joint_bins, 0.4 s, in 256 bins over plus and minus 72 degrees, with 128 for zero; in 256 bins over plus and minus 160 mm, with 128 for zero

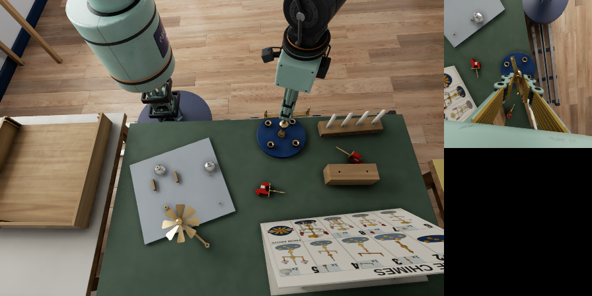R joints 35 41 116 0 23 164, 586 -396 975, 0 0 -100, 33 94 0, 25. Torso joints 239. Camera 466 -801 1602, -10 41 -91, 99 3 -10

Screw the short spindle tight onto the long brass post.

128 128 128 128 128 127 57 128
